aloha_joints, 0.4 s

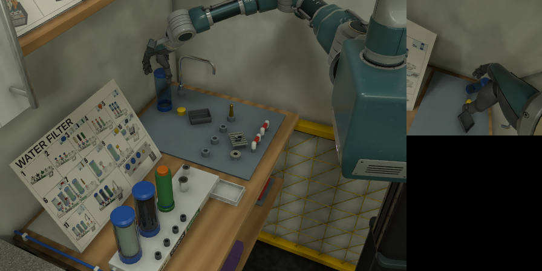R joints 97 71 -112 89 57 -56 68, 583 -459 228, 0 1 -100, 81 -58 -1, 81, tips 15 -1 124, 24 95 126, 7 95 126, -10 41 66, -22 39 59. Torso joints 853. Base. Camera 282 708 962, 10 -76 -64, -99 -12 -2
[1.687, 1.244, -1.950, 1.561, 1.000, -0.974, 1.193, 0.84, 0.015, -0.001, 0.124, 0.024, 0.095, 0.126, 0.007, 0.095, 0.126, -0.010, 0.041, 0.066, -0.022, 0.039, 0.059, 0.853, 0.000, 0.000, 0.000]

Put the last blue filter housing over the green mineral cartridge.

[1.671, 1.246, -1.960, 1.243, 1.253, -0.775, 0.766, 0.84, 0.015, -0.001, 0.124, 0.024, 0.095, 0.126, 0.007, 0.095, 0.126, -0.010, 0.041, 0.066, -0.021, 0.039, 0.059, 0.852, 0.000, 0.000, 0.000]
